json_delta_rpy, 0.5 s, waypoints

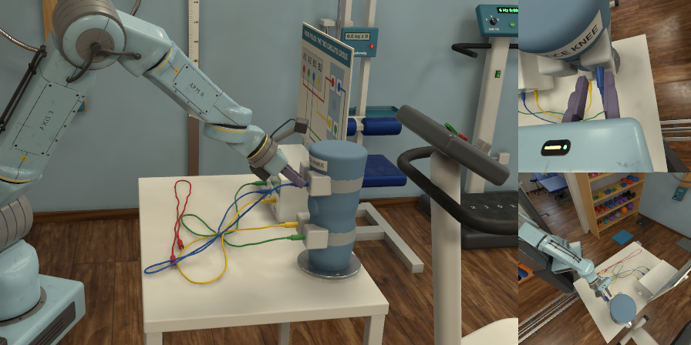R 353 -501 214, 34 -68 -65, -90 -44 -1, 24. Base. Camera -817 -719 673, 91 23 -35, 26 -96 4

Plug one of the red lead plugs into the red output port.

{"arm": {"position": {"x": -11.5, "y": 42.9, "z": 12.1}, "rotation": {"roll": 3.2, "pitch": 1.5, "yaw": -7.6}, "grip": 0.44}, "base": {"forward": 0.0, "left": -0.1, "turn_left": 0.0}}
